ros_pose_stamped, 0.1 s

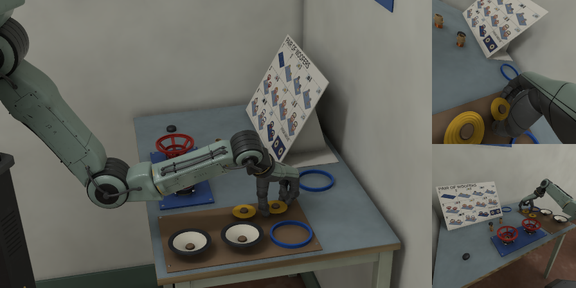R 423 -515 21, 1 0 -100, 94 -34 1, 56, tips 19 18 149, 30 94 150, 8 93 150, -13 49 80. Base. Camera -947 -1022 999, 79 39 -48, 42 -91 -5
pose: {position: {x: 0.4229, y: -0.5145, z: 0.0211}, orientation: {x: 0.820, y: 0.573, z: 0.003, w: 0.004}}
gripper: {position: 0.0563}
thumb: {thumb_x: 0.0194, thumb_y: 0.0182, thumb_z: 0.1490}
index: {index_x: 0.0305, index_y: 0.0942, index_z: 0.1499}
middle: {middle_x: 0.0081, middle_y: 0.0930, middle_z: 0.1498}
ring: {ring_x: -0.0134, ring_y: 0.0487, ring_z: 0.0798}
base: {forward: 0.0000, left: 0.0000, turn_left: 0.000}

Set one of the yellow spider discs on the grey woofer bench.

pose: {position: {x: 0.4229, y: -0.5146, z: 0.0212}, orientation: {x: 0.820, y: 0.573, z: 0.003, w: 0.004}}
gripper: {position: 0.0572}
thumb: {thumb_x: 0.0194, thumb_y: 0.0171, thumb_z: 0.1489}
index: {index_x: 0.0304, index_y: 0.0925, index_z: 0.1499}
middle: {middle_x: 0.0081, middle_y: 0.0933, middle_z: 0.1496}
ring: {ring_x: -0.0134, ring_y: 0.0488, ring_z: 0.0788}
base: {forward: 0.0003, left: 0.0000, turn_left: 0.000}
